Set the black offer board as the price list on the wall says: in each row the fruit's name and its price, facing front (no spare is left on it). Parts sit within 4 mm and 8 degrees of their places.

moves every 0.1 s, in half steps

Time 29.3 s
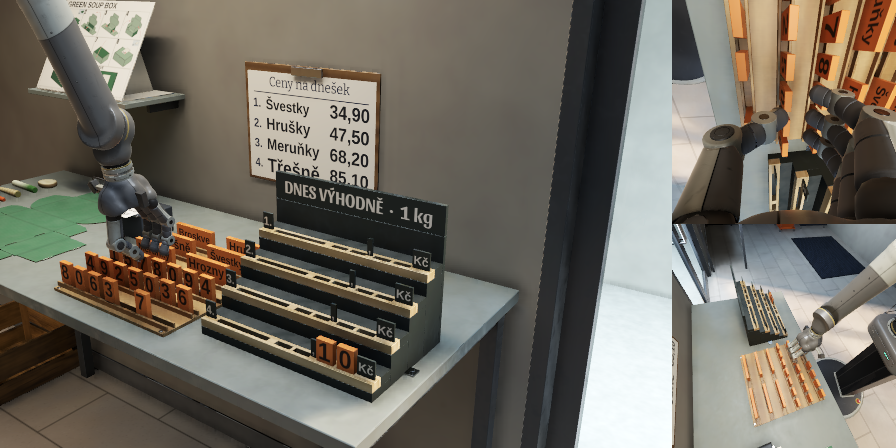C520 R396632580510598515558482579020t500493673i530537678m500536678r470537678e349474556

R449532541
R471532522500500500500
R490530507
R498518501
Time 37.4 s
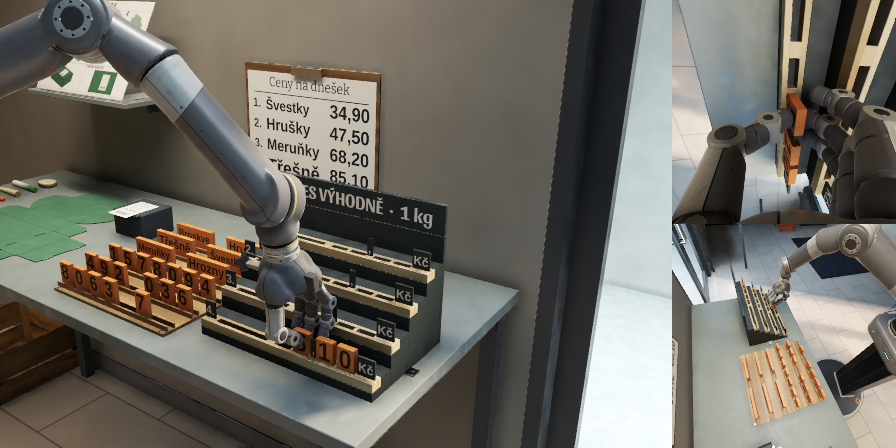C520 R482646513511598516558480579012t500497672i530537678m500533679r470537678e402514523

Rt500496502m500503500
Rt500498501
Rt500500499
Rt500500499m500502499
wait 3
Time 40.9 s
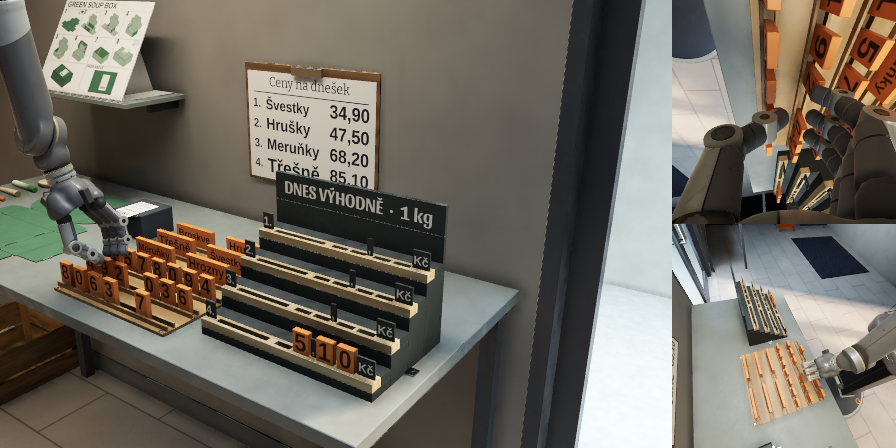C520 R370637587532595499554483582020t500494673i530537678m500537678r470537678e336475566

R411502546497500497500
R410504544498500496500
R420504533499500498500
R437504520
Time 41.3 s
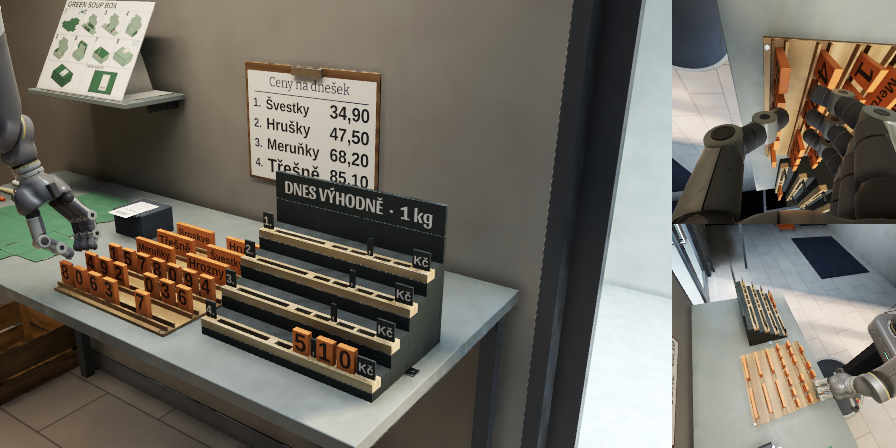C520 R351637596535594497553483583020t500494673i530537678m500537678r470537678e327477572

R462512509498500501500
R483520501
R496516500500500500500
hold
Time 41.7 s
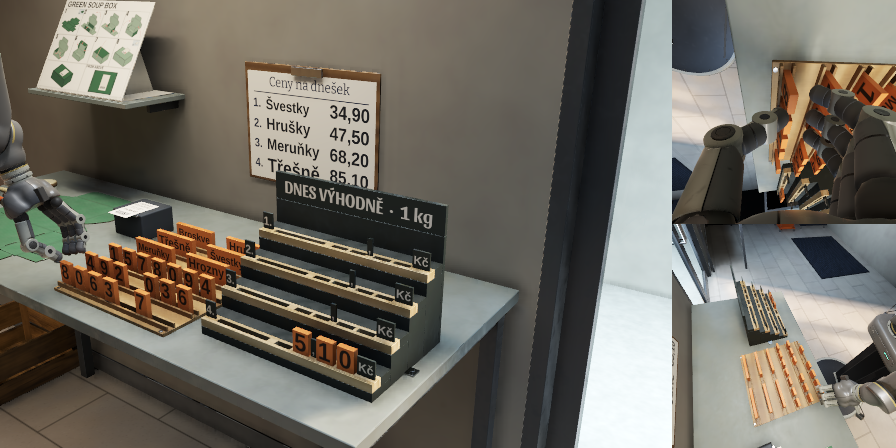C520 R345640597535594496553484583020t500494673i530537678m500537678r470537678e325480576

hold
hold
R500512500
R500524500
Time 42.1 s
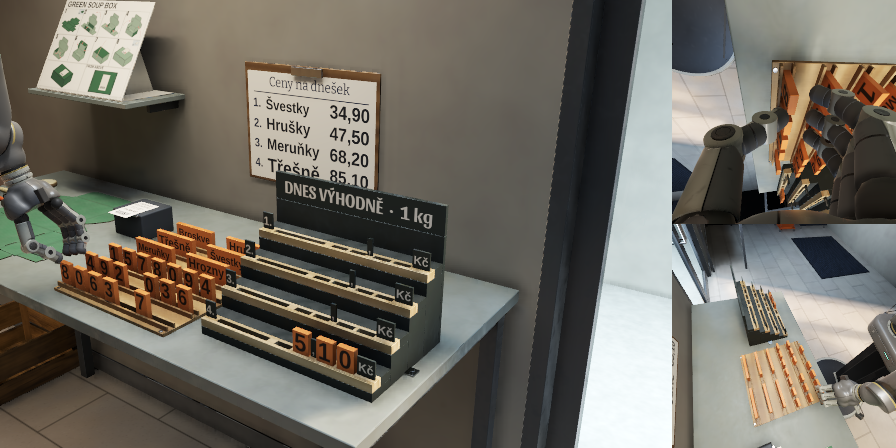C520 R345641597535594496553483583020t500494673i530537678m500537678r470537678e325481577

R500528500502500499500
R500528500
R499522498
R500516500
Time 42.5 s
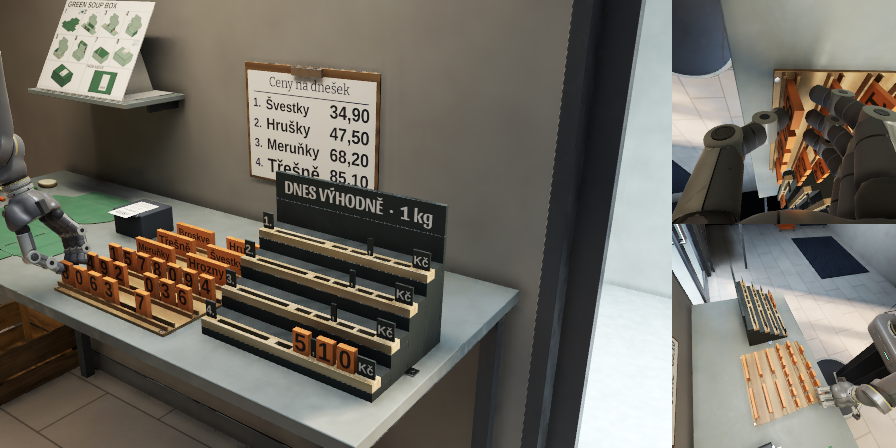C520 R345647597535593497553483583020t500494673i530537678m500537678r470537678e323485582

R502510499
hold
hold
hold
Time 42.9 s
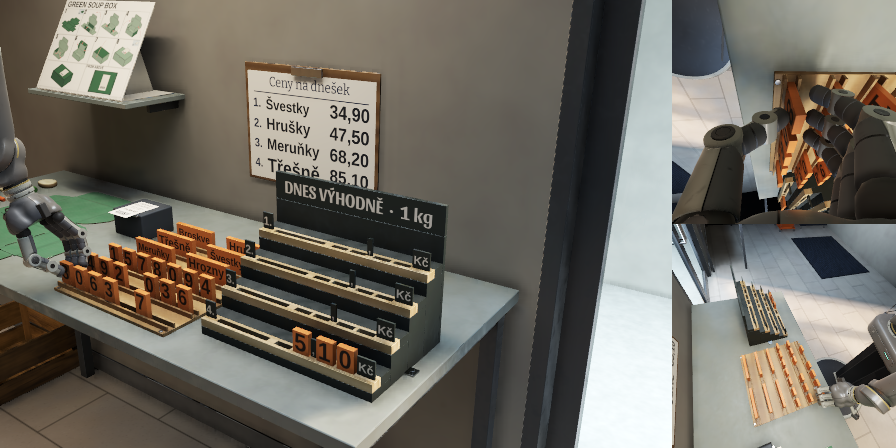C520 R345649597535594497553483583020t500494673i530537678m500537678r470537678e322486583

Rt500506497m500498501
hold
Rt500506497
Rt500503498m500497500
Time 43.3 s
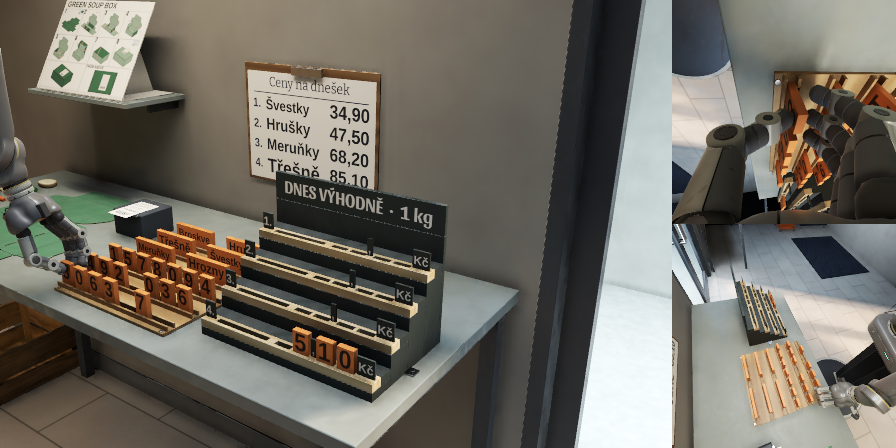C520 R345649597535594497553483583013t500499670i530537678m500535679r470537678e322486583

Rm500497500
Rt500501499m500497500
Rm500497500
Rm500497500
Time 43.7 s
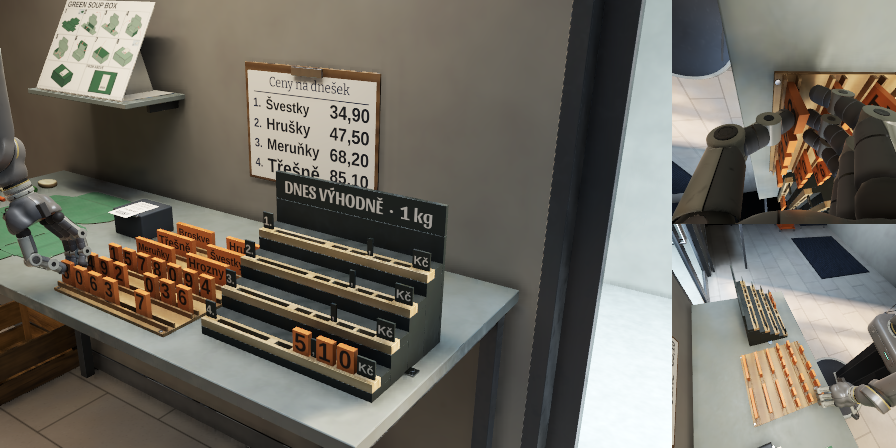C520 R345648597535594497553483583009t500500669i530537678m500532679r470537678e322486583

Rm500496500
Rm500496499
hold
hold
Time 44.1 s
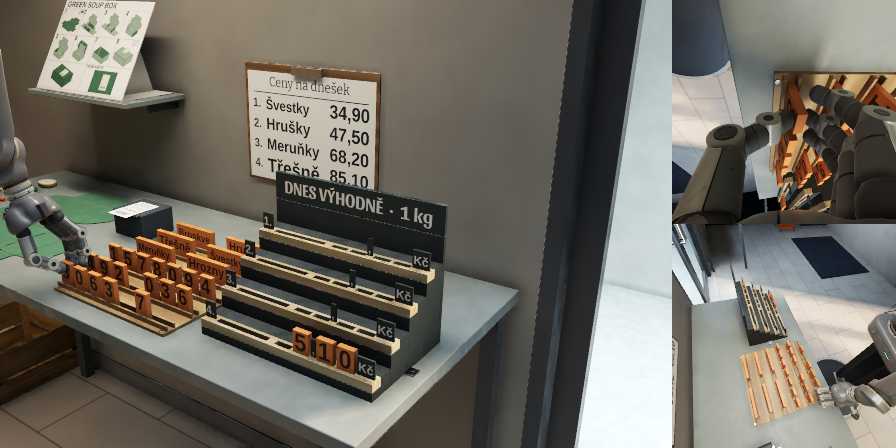C520 R345648597535594497553483583008t500499670i530537678m500531679r470537678e322486583

R500482500
R500462500t500501501
R501440497
R504426498
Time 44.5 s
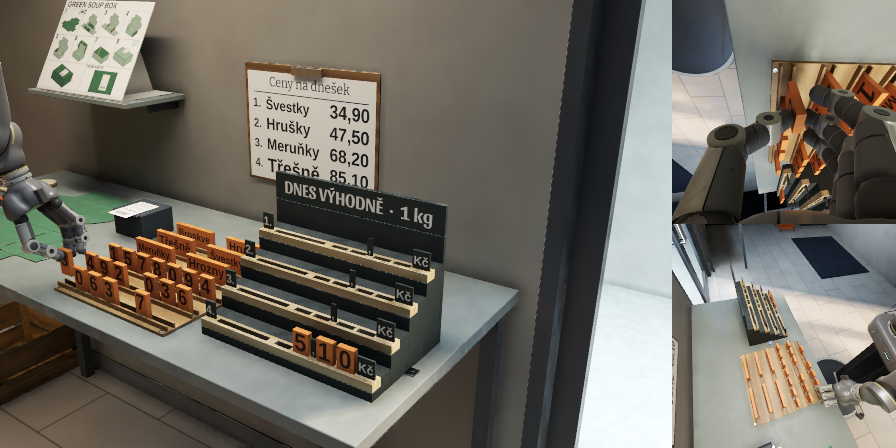C520 R345641597535594497553482583008t500499671i530537678m500531679r470537678e324480576

R517430499
R536444497
R562460487
R581474476
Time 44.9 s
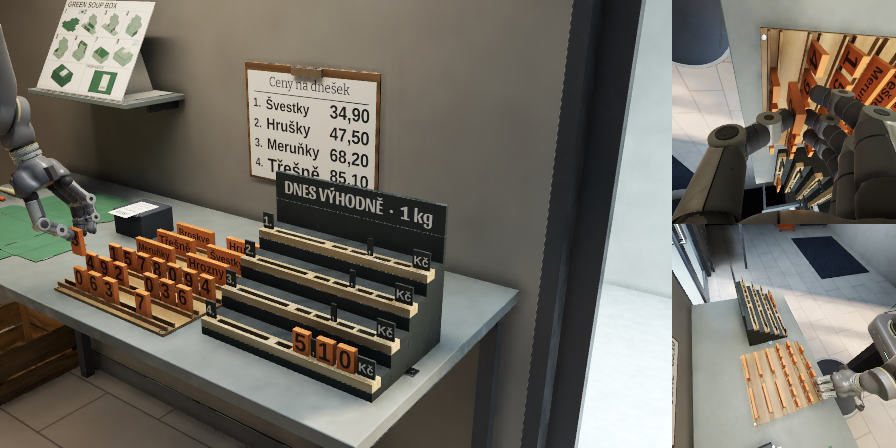C520 R356627595535594497553483583009t500499671i530537678m500531679r470537678e329471562

R591488464
R595496458e527494478
R594500454
R592500451501500497500
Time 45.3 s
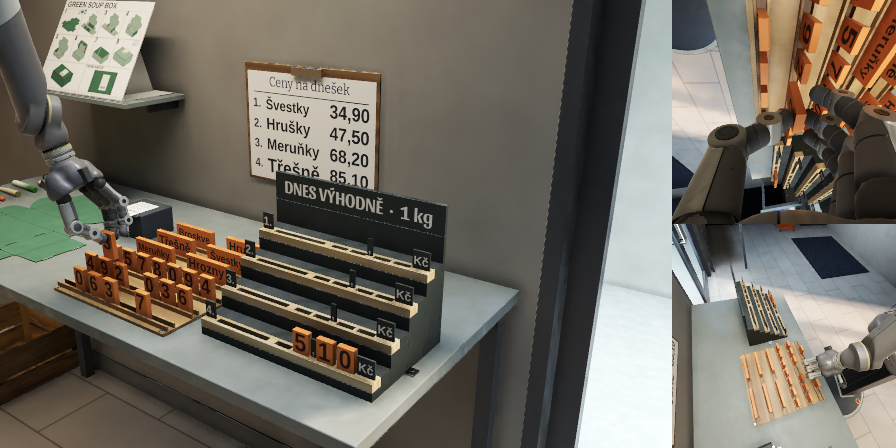C520 R374626587535594497553483583009t500499671i530537678m500531679r470537678e336469556

R592500446
R588500444
R585500441502498499500
R584498439
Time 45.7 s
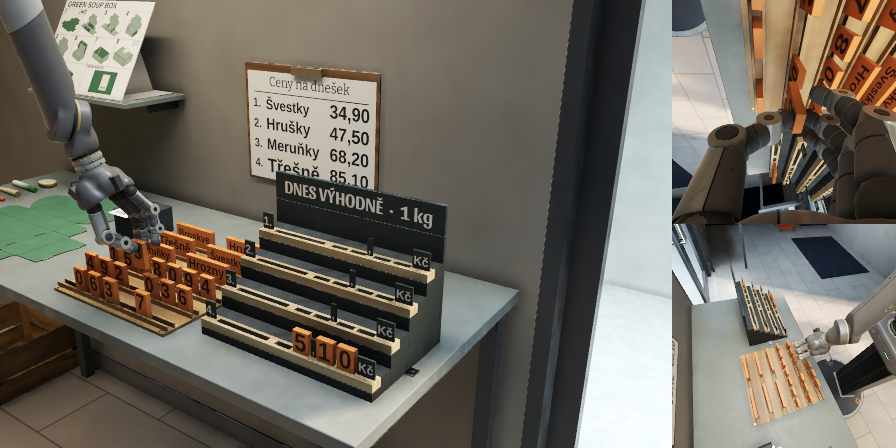C520 R394627575535594498553482583009t500499671i530537678m500531679r470537678e344470551

R583498437
R582500435
R582500434501500497500
R582498435
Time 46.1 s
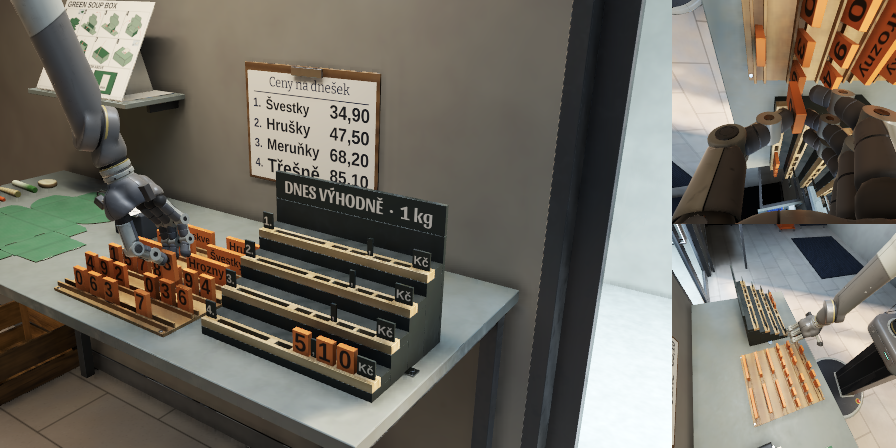C520 R412627560536593499552481583009t500499671i530537678m500531679r470537678e352471546

R582498435
R583498437
R584500439501500497500e533520505
R586498443e533526514
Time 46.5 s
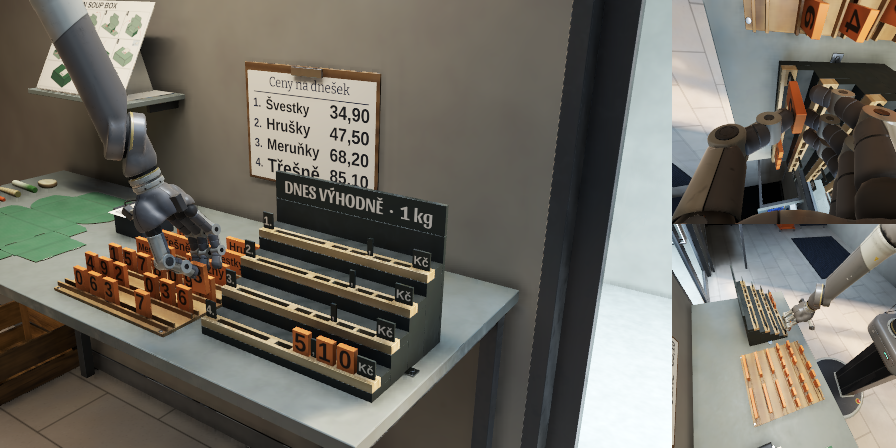C520 R433627545537593500552480583009t500499671i530537678m500531679r470537678e360475546

R592496442e538530515
R591498445
R589498445
R589500445
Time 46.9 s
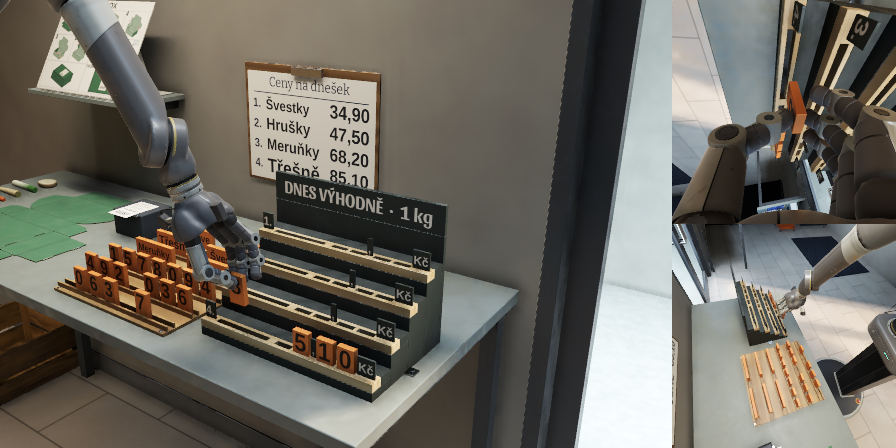C520 R453627532537593499552480583009t500499671i530537678m500531679r470537678e369483549

R589506445501500497500
R586514447e558544482
R570528456e556548483
R552542469e552546478
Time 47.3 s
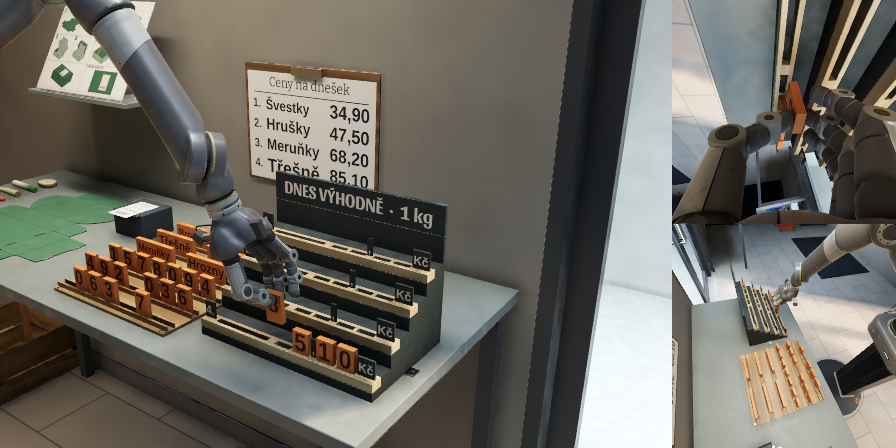C520 R470632521537593500552480583009t500499671i530537678m500531679r470537678e382493546

R528544485e538536478
R511536495e525522482
R501520502e512508488
Re504500494
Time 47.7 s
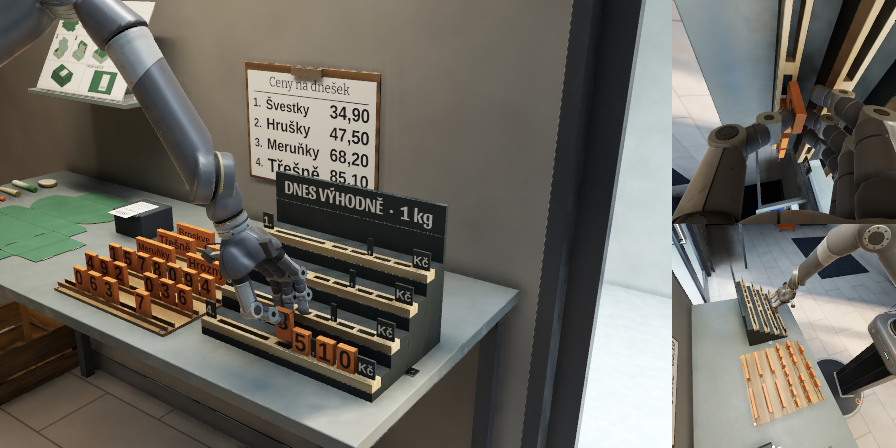C520 R473639520537593500552479583009t500499671i530537678m500531679r470537678e388499543

hold
hold
R501500502493502508500
R501500502486506513500
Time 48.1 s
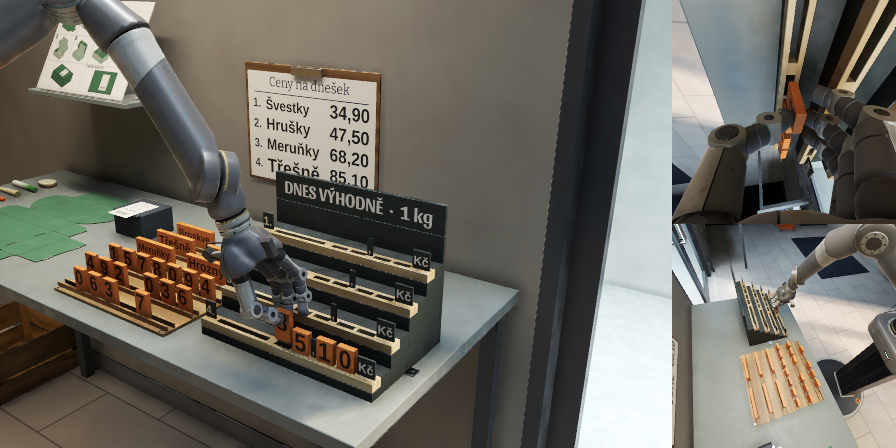C520 R473639520534594496553484583009t500499671i530537678m500531679r470537678e388500547

R502504508487504510500
R501508502
R500512496
R499514498
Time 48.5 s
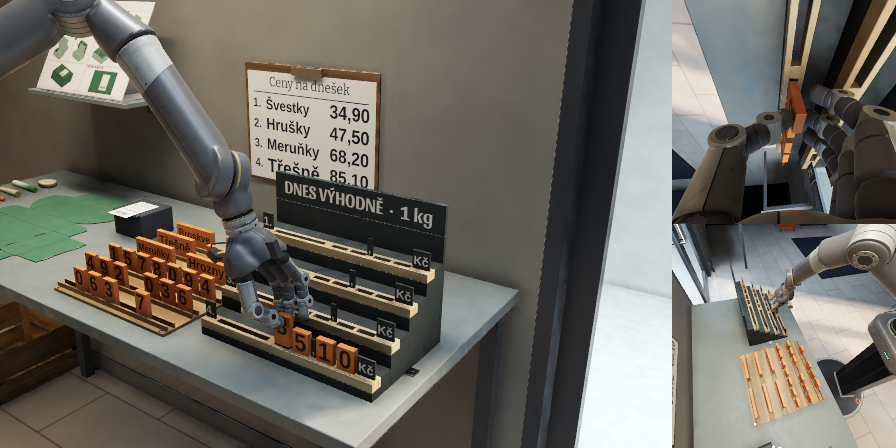C520 R473641520531595492555489583009t500499671i530537678m500531679r470537678e387506555

R499518503
R499518503
R499518498
R500514500
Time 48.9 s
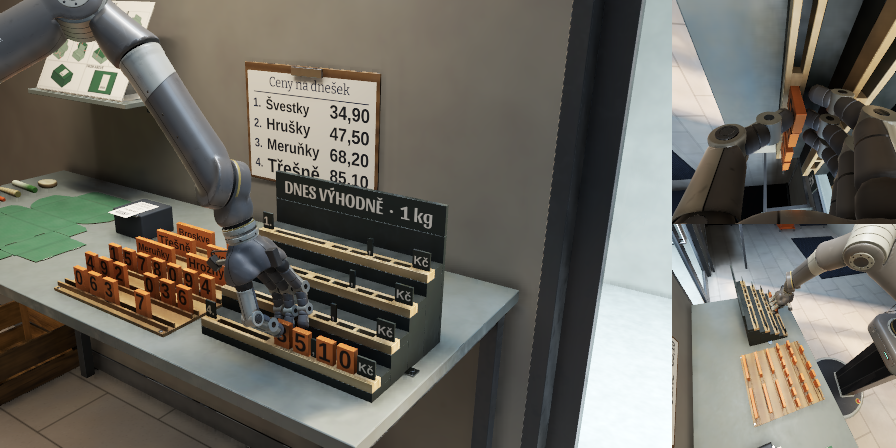C520 R473644520531595492555489583009t500499671i530537678m500531679r470537678e389507554

R501510502t500501498
R501504502t500499498i500501499
Rt500498499
Rt500500499i500503500
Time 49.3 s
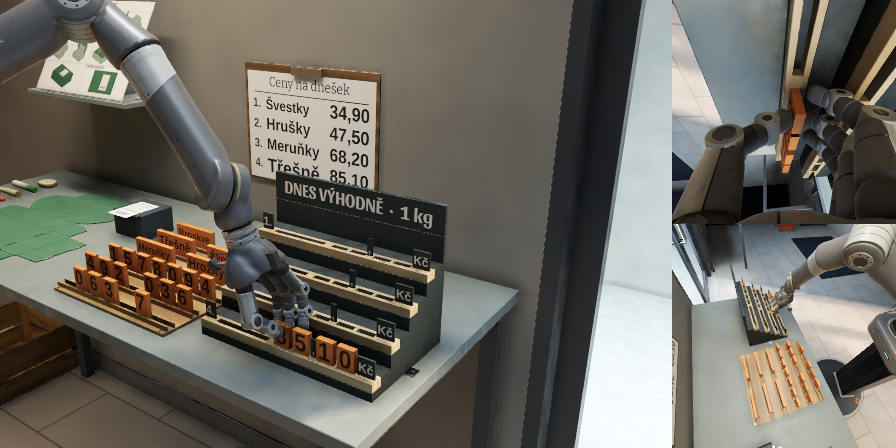C520 R473646520531595492555489583010t500498670i530534677m500530678r470537678e390508554

Rt500495502i500504501m500503500
Rt500493503
hold
Rt500498501i500504500m500503500
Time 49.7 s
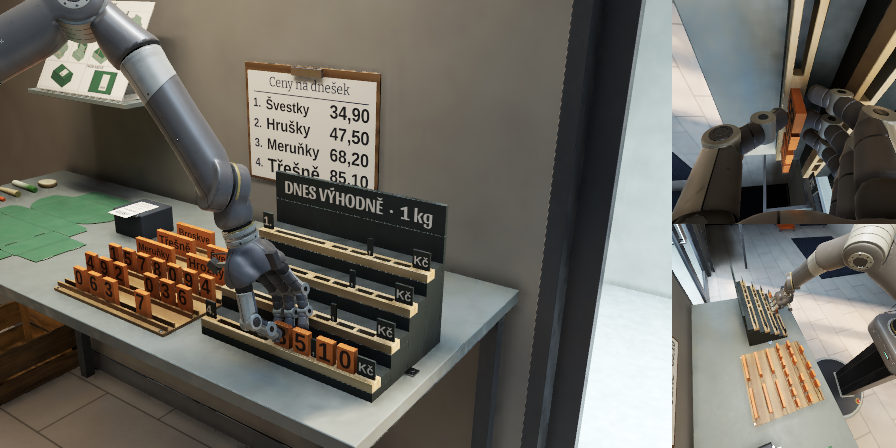C520 R473646520531595492555489583018t500492673i530535678m500533678r470537678e390508554

Rt500501500
Rt500503499
Rt500502500
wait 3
R499484503
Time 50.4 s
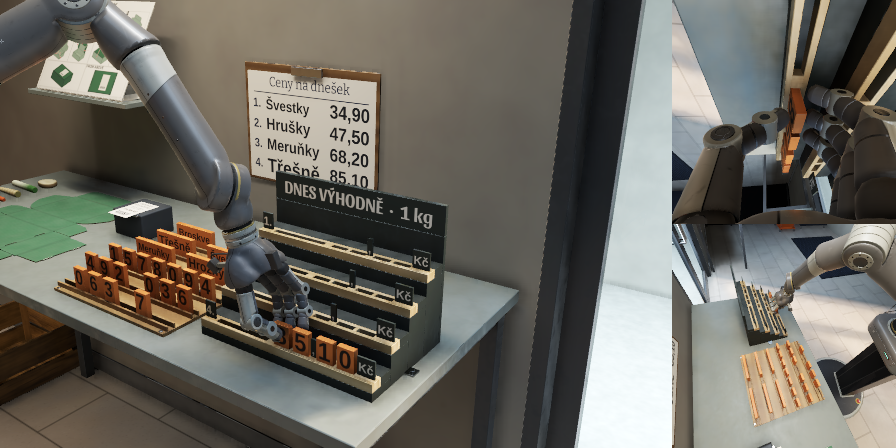C520 R473645520531595492555489583018t500494672i530535678m500535678r470537678e390508554

R495468504
R480464514501502502500
R461468525e464470523
R442476540503500501500m500501500e455462523
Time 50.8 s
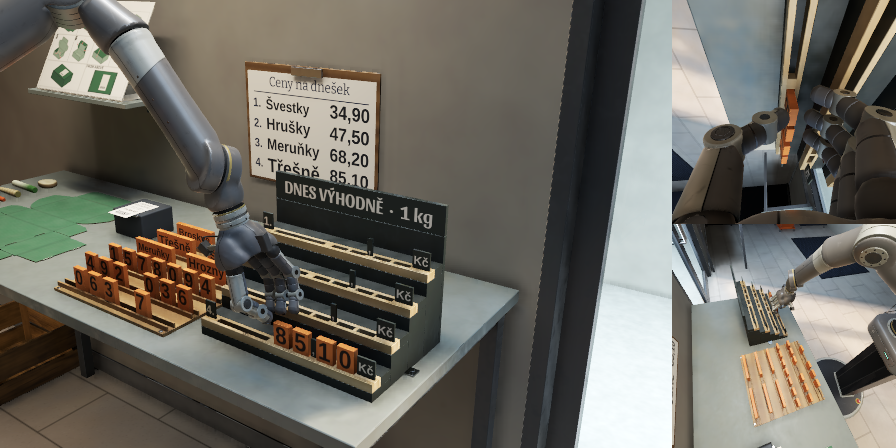C520 R468639523530595492555489583018t500494672i530539678m500535678r470537678e384502557

R422484551503500503500
R415490555503500505500
R415496555503500505500t500499501
R418500556504500505500m500501500
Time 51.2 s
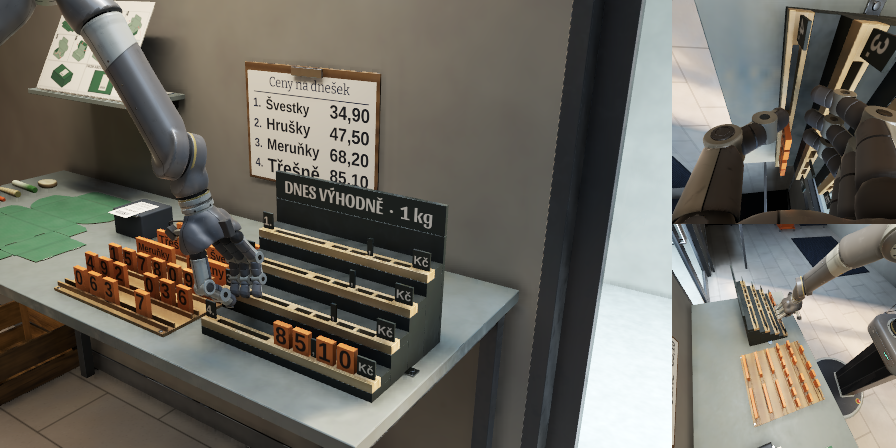C520 R448636537528596495555488582019t500494673i530539678m500536678r470537678e373493560

R418500556504500505500e454470515
R419500559505500506500e453476522
R423500567505500506500e452480525
R430500572505500506500e451486527
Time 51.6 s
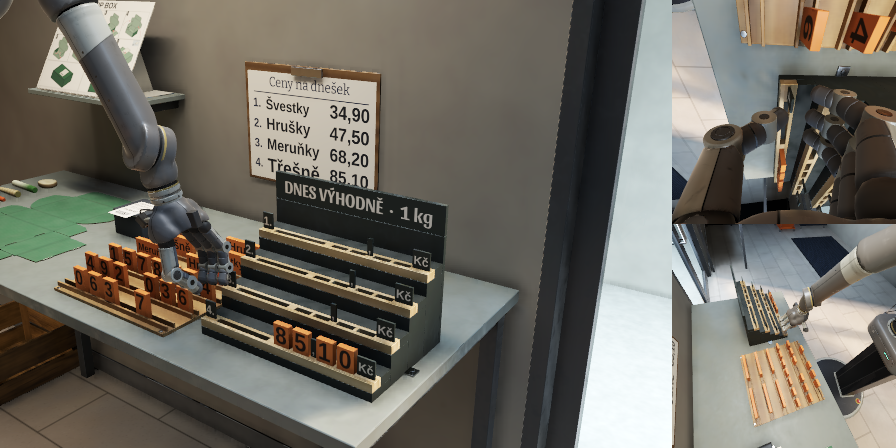C520 R430636551525597499556486582020t500493673i530539678m500536678r470537678e363486564

R435500574505500506500e451490532
R441498578505500506500e450494534
R446498584505500506500e449498537
R453498588505500506500e448504540
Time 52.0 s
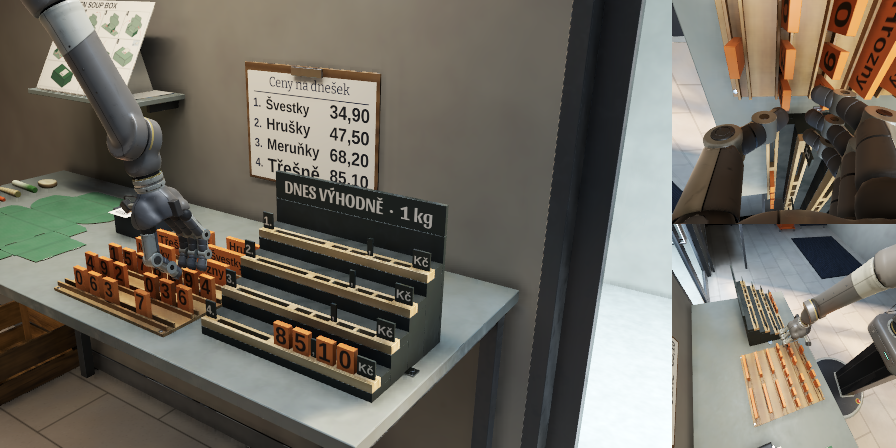C520 R419636566521598502557486581020t500493673i530539678m500536678r470537678e351485571

R461498591504498505500e450508539
R465496596507498506500e451512538
R469496596507500506500e455514536
R474496596505500506500e461518534
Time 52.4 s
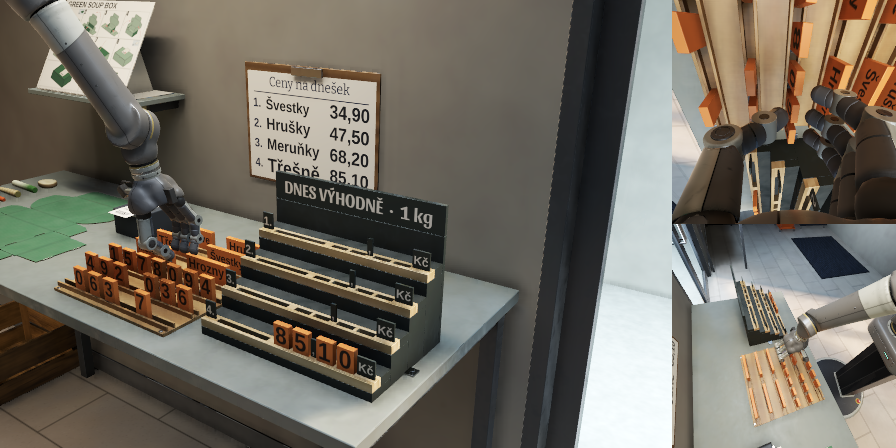C520 R410635590517598507557485581020t500493673i530539678m500536678r470537678e340487580

R477496597505500506500e464520532
R479496598506500504500e465520529
R479496598506500504500e467522529
R477498597506500504500
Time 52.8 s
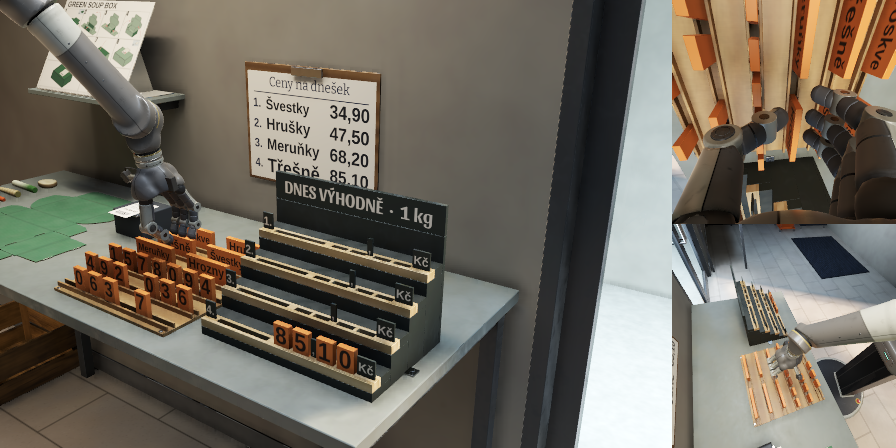C520 R405634609514599510558484580020t500493673i530539678m500536678r470537678e331492587

R477498599506500504500
R477500599
R478504596503500503500
R480512584503498503500e482536528
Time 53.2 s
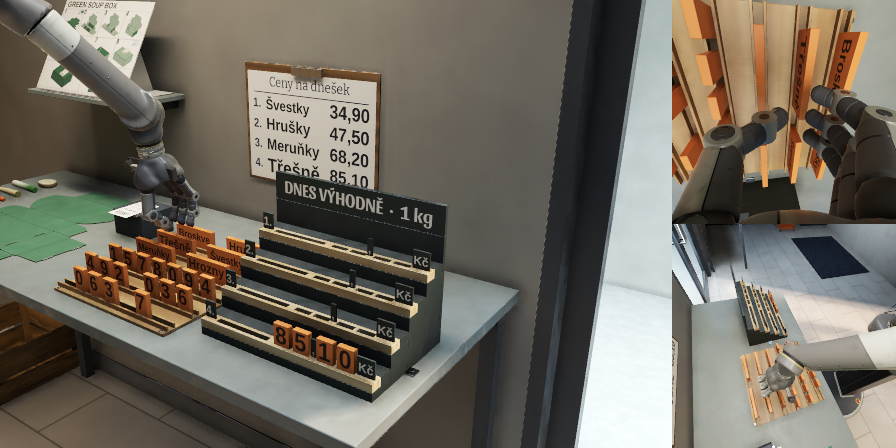C520 R399635634511599513558483580020t500493673i530539678m500536678r470537678e326499594

R485518567
R492524539503500501500
R496528515
R501518502
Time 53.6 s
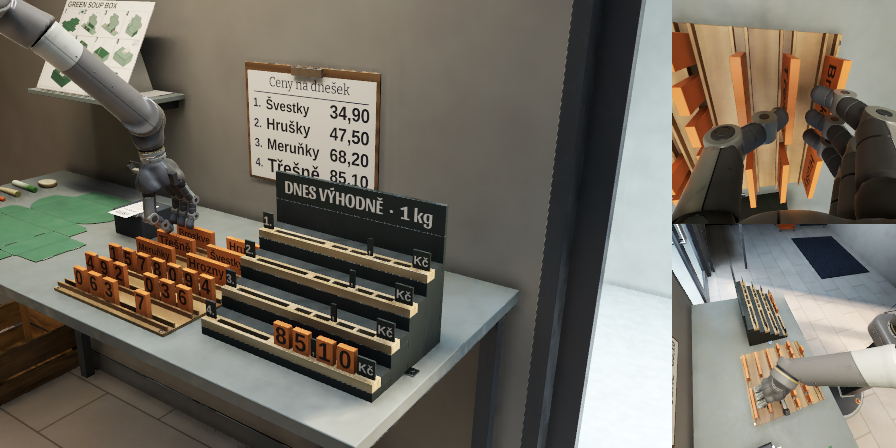C520 R398640641510599513558483580020t500493673i530539678m500536678r470537678e324506598

hold
hold
hold
hold
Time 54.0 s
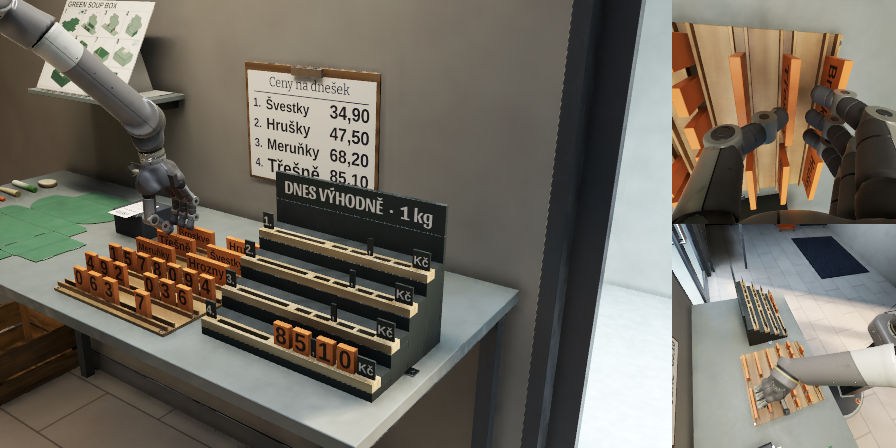C520 R398640641510599514558483580020t500493673i530539678m500536678r470537678e325506598

R502512499
R501524497
R502528499
R500528500
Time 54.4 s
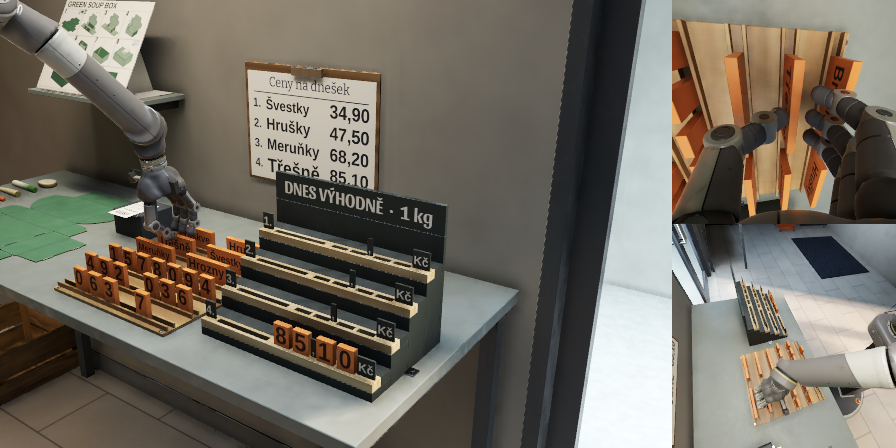C520 R398645641510599514558483580020t500493673i530539678m500536678r470537678e326508599

R499524498
R500518500502500499500
R500508500
hold
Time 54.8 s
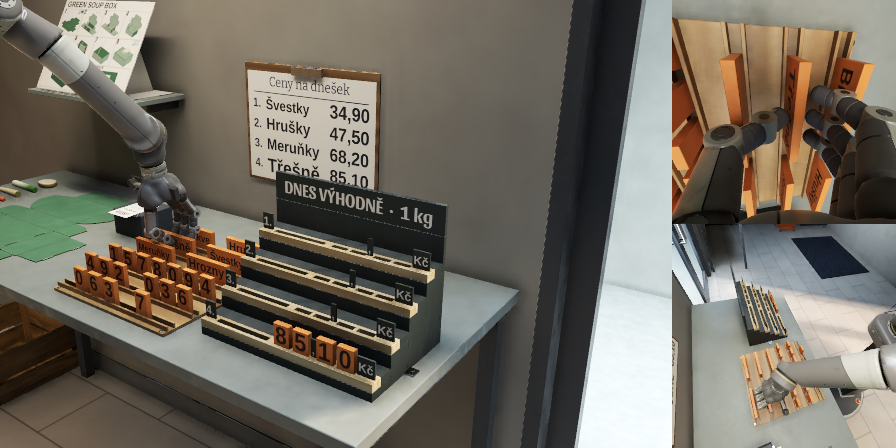C520 R398648641510598514558482580020t500493673i530539678m500536678r470537678e328510600

hold
hold
Rt500507496m500497500
R500500500
hold
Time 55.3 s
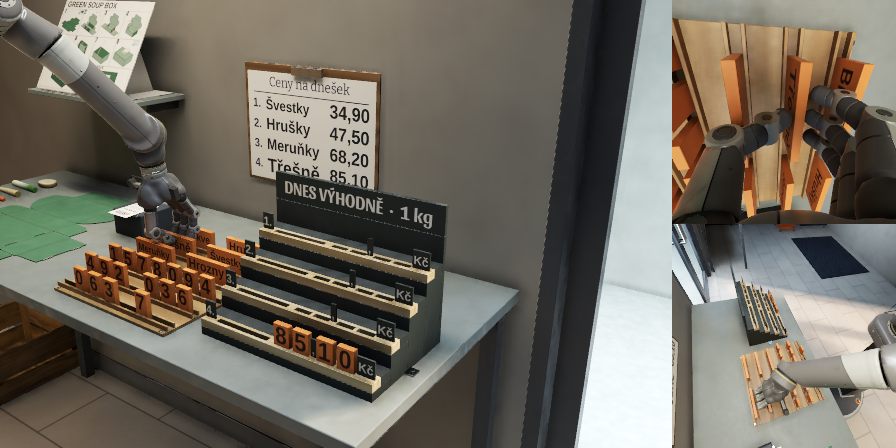C520 R398648641510598515558482580013t500498671i530539678m500534678r470537678e328510600

Rm500497500
Rm500497500
hold
Rm500497500
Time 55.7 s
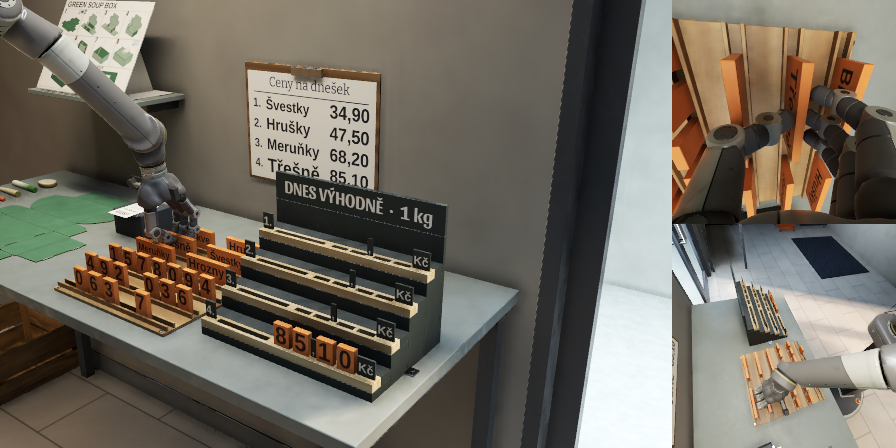C520 R398648641510598515558482580010t500499670i530539678m500532679r470537678e328510600

hold
Rt500502499
Rm500497500
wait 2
R500484500m500496500
R501466497t500502500m500495499e486482493
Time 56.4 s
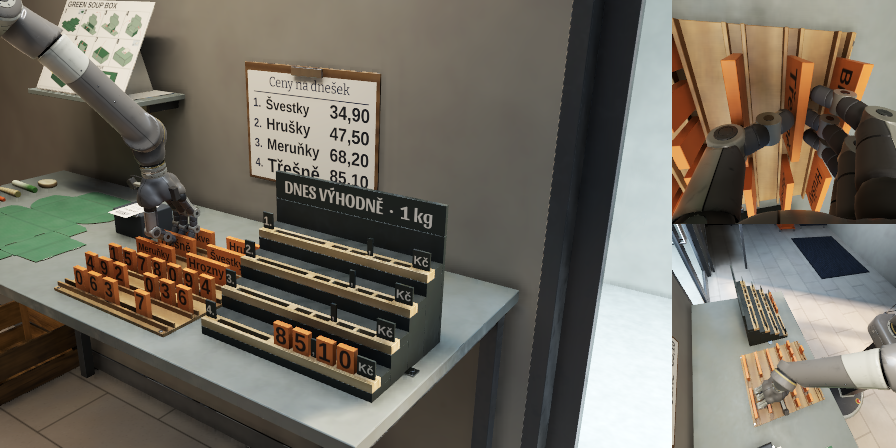C520 R398647641510598515558482580008t500500670i530539678m500531679r470537678e328509600

R504446489e484470485
R510436480e492460477
R523438459e502454471
R531446439
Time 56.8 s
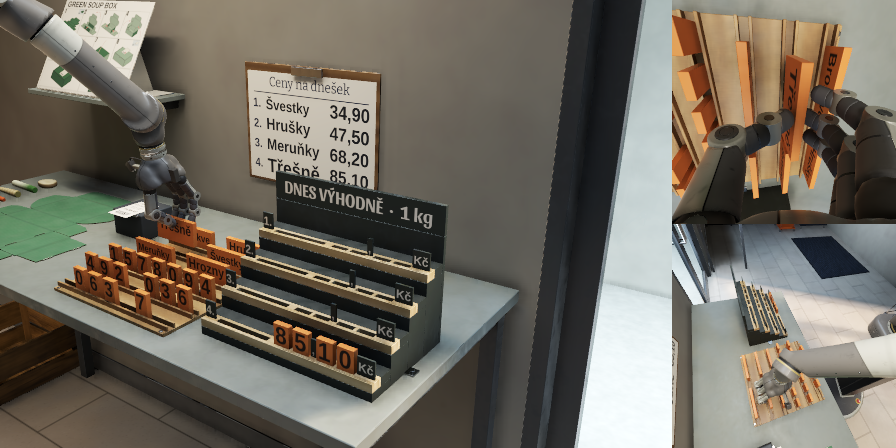C520 R400634636511598515558482580008t500500670i530539678m500530679r470537678e326501595

R540456424
R543462416499500498500
R544468414
R544470414e530468464
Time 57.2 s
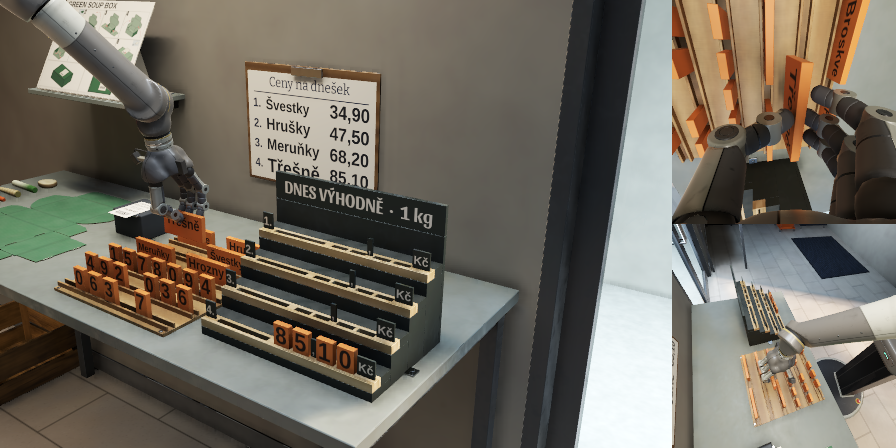C520 R409626618512598515557481580008t500500670i530539678m500530679r470537678e332491585

R546472413499500498500e528472465
R546472413e529472462
R545470411499500498500e528474461
R544470414499500498500
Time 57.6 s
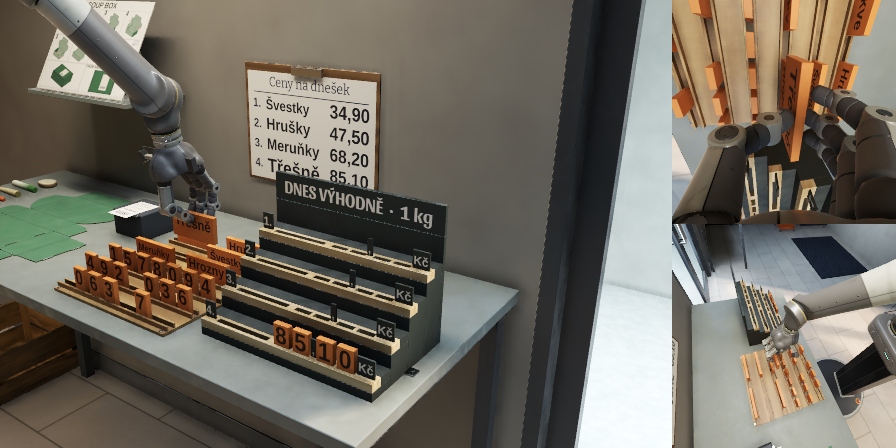C520 R420619598513598515557480580008t500500670i530539678m500530679r470537678e339484577

R544474414499500498500
R547478410
R547484410499500498500
R547490410498500496500e535494471
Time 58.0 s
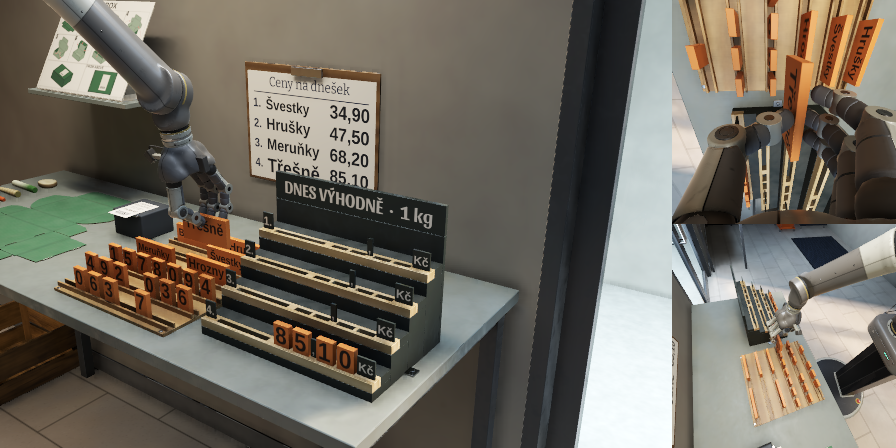C520 R430614579514598515557480580008t500500670i530539678m500530679r470537678e347480567

R547498410498502496500e538500473
R547504410e546504472
R547510410499500498500e552508469
R547516410e554512469
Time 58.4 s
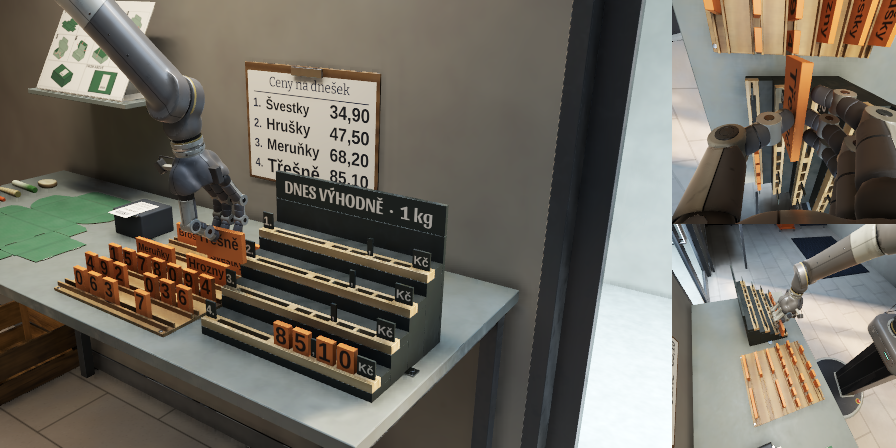C520 R440615559516598514557479580008t500500670i530539678m500530679r470537678e357481561

R545522411501500497500e557518467
R542528414e558522469
R538538425499500498500
R531548439
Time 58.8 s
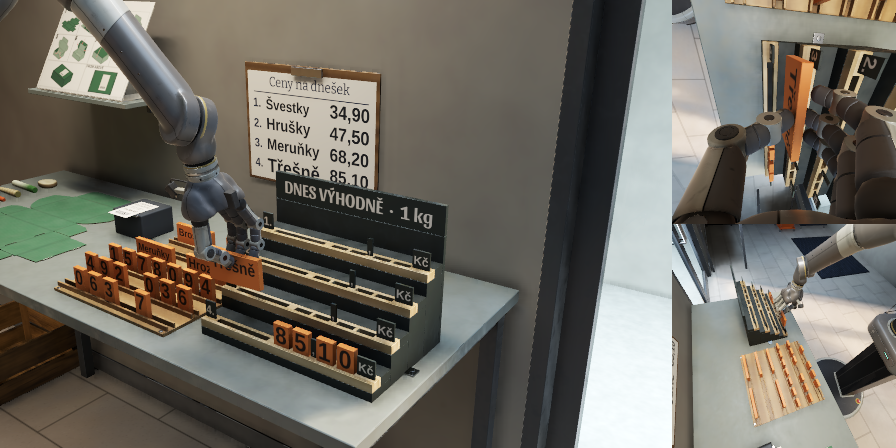C520 R449622540517598515556479580008t500500670i530539678m500530679r470537678e371486554

R520560462
R509566481
R502556495
R499540498
